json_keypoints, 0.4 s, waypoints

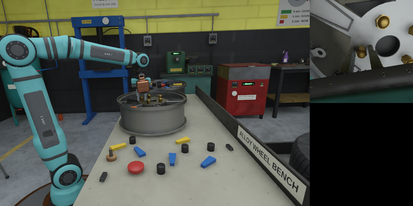R 479 -201 157, 0 1 -100, 61 -79 -1, 31. Base. Camera -382 -809 435, 82 49 -28, 51 -86 -3
{"arm": {"points": [479.8, -202.0, 276.7, 463.9, -181.1, 156.9, 494.9, -221.2, 156.5]}, "base": [0.0, 0.0, 0.000]}

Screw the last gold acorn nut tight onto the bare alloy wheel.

{"arm": {"points": [480.0, -201.3, 276.2, 454.2, -202.7, 156.3, 504.9, -198.9, 156.1]}}
